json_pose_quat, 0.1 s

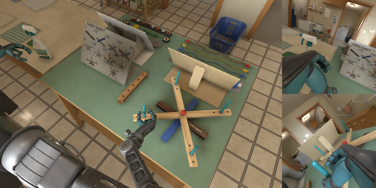R 462 -311 940, 76 61 -24, 62 -78 0, 33, tips 15 23 125, 24 70 126, 6 70 126, -10 40 66. L 416 462 1032, 38 -67 -64, -87 -49 0, 50, tips 15 -14 124, 24 -80 126, 7 -80 125, -10 -40 66. Base. Camera 61 -511 1751, 50 28 -82, 48 -87 0
{"right": {"position": [0.462, -0.311, 0.940], "rotation": [0.205, -0.745, -0.260, -0.580], "gripper": 0.033, "thumb": [0.015, 0.023, 0.125], "index": [0.024, 0.070, 0.126], "middle": [0.006, 0.070, 0.126], "ring": [-0.010, 0.040, 0.066]}, "left": {"position": [0.416, 0.462, 1.032], "rotation": [0.213, 0.781, -0.456, 0.369], "gripper": 0.050, "thumb": [0.015, -0.014, 0.124], "index": [0.024, -0.080, 0.126], "middle": [0.007, -0.080, 0.125], "ring": [-0.010, -0.040, 0.066]}, "base": [0.000, 0.000, 0.000]}

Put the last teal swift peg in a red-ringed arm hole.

{"right": {"position": [0.438, -0.330, 0.948], "thumb": [0.015, 0.022, 0.125]}, "left": {"position": [0.416, 0.461, 1.031], "index": [0.024, -0.080, 0.125], "middle": [0.007, -0.079, 0.125]}}
